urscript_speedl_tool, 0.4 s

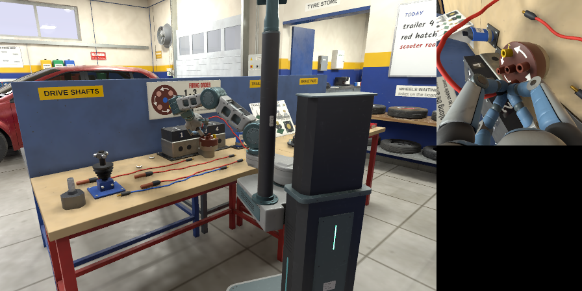R -107 342 1595, 32 67 66, -84 53 -12, 6, tips 0 -17 155, 8 0 151, 0 8 152, -18 0 156. Base. Camera 500, 0 26 97, 100 1 0

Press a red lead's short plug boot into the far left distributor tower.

speedl(in_tool([-0.016, -0.013, -0.020, 0.02, -0.03, 0.02]), a=5)
rq_move(255)
set_thumb([0.000, 0.000, 0.000])
set_index([0.000, 0.000, 0.000])
set_middle([0.000, 0.000, 0.000])
set_ring([0.000, 0.000, 0.000])
set_base([0.000, 0.000, 0.000])
